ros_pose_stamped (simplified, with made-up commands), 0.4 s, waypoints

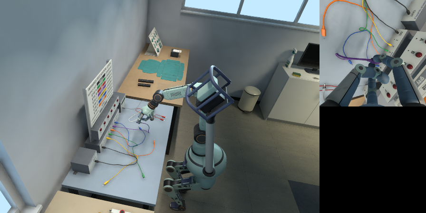R 431 55 202, 44 19 -88, 90 -6 44, 18, tips 0 27 106, 11 3 144, -12 4 145. Base. Camera 212 1174 1236, 6 -79 -61, -98 -16 10
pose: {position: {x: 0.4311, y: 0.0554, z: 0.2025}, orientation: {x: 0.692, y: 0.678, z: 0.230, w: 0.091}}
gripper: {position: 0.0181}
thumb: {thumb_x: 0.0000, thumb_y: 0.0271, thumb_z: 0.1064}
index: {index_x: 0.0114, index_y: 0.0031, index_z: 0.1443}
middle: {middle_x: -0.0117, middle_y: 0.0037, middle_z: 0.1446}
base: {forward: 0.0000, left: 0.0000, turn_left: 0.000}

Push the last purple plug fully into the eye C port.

pose: {position: {x: 0.5280, y: 0.0738, z: 0.1939}, orientation: {x: 0.715, y: 0.647, z: 0.261, w: 0.050}}
gripper: {position: 0.0033}
thumb: {thumb_x: 0.0000, thumb_y: 0.0270, thumb_z: 0.1065}
index: {index_x: -0.0001, index_y: 0.0013, index_z: 0.1386}
middle: {middle_x: -0.0003, middle_y: 0.0007, middle_z: 0.1389}
base: {forward: 0.0001, left: 0.0000, turn_left: 0.000}
